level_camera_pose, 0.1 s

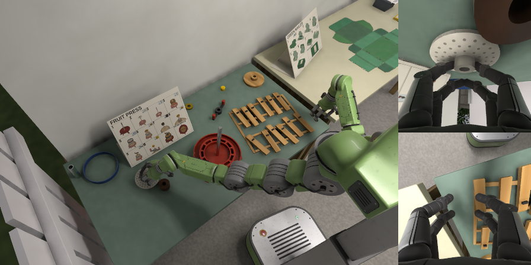R 660 1167 901, -4 100 0, -93 -4 -37, 40, tips 18 -28 147, 18 28 146, -18 28 146, -18 -28 146. L -274 1228 576, -63 77 10, -15 0 -99, 30, tips 18 22 146, 18 -23 146, -18 -6 141, -18 5 141. Base. Camera 1220, 0 83 56, 100 0 0
R665792475496600500407496463040t500500500i500500500m500500500r500500500 L432807394437577510485500401030t500500500i500500500m500500500r500500500 B500500500

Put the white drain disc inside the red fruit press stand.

R665792475496600500407497463040 L432804394437577510485500401015t500477491i500531487m500511494r500489494
